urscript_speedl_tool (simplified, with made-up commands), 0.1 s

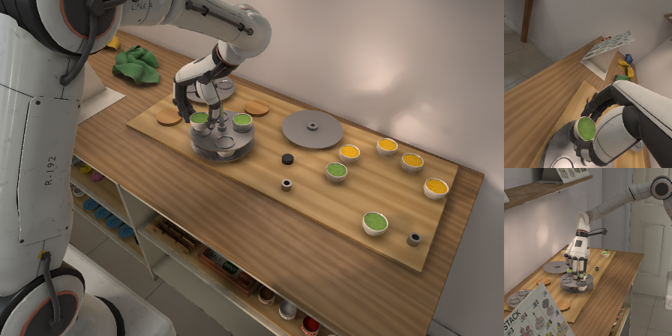R -132 554 746, 0 100 1, -84 0 55, 46, tips 22 32 176, 34 99 178, 9 99 178, -15 60 80, -31 60 72. Base. Camera 1514, 1 70 71, 100 -1 0

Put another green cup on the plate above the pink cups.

speedl(in_tool([0.003, 0.001, 0.060, 0.00, 0.00, 0.00]), a=5)
rq_move(197)
set_thumb([0.000, 0.000, 0.000])
set_index([0.000, 0.000, 0.000])
set_middle([0.000, 0.000, 0.000])
set_ring([0.000, 0.000, 0.000])
set_little([0.000, 0.000, 0.000])
set_base([0.000, 0.000, 0.00])
